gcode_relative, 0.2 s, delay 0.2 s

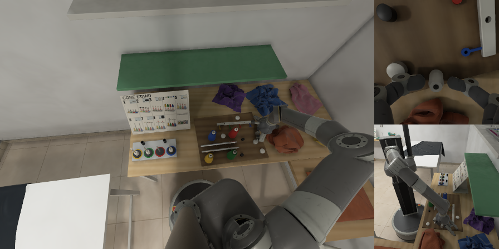R 610 288 22, 0 0 -100, 71 71 0, 36, tips 0 -31 158, 30 125 157, 0 28 160, -30 123 159. Base. Head 59 64. Camera -28 210 977, 23 37 -90, 86 -52 0

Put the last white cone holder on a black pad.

G91 G1 X0.0 Y0.0 Z0.0 A0.0 B0.0 C0.0 S27.5
M100 (thumb) 0.0 -5.0 -0.5
M100 (middle) 0.0 3.6 -0.5
M100 (ring) 0.0 -1.1 1.0
